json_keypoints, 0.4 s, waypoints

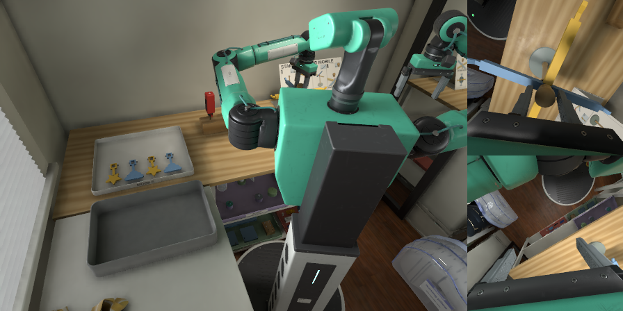R 260 -299 467, 0 0 -100, 0 100 0, 110. L 597 16 300, 0 1 -100, 81 58 0, 44. Base. Camera -594 240 890, 75 5 -66, 9 -100 2
{"right": {"points": [260.0, -298.2, 587.5, 259.9, -363.7, 467.7, 260.0, -233.7, 467.2]}, "left": {"points": [597.1, 15.3, 420.1, 622.6, 34.8, 300.1, 570.6, -2.7, 300.1]}, "base": [0.0, 0.0, 0.000]}

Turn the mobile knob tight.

{"right": {"points": [260.1, -298.2, 587.6, 260.1, -363.6, 467.8, 260.2, -233.6, 467.4]}, "left": {"points": [597.8, 15.7, 420.4, 599.4, 48.1, 300.5, 595.2, -15.9, 300.3]}, "base": [0.1, 0.2, 0.000]}
